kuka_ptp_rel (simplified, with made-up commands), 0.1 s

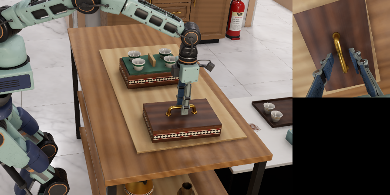R joints 40 61 18 55 -18 66 -14, 591 -349 101, 0 0 -100, -17 -99 0, 44. Torso joints 350. Base. Camera -19 -1404 897, 34 77 -54, 93 -38 4

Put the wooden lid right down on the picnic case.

PTP_REL {A1 0.00, A2 0.07, A3 -0.02, A4 -0.09, A5 -0.01, A6 0.03, A7 -0.02}
GRIP(4.4)
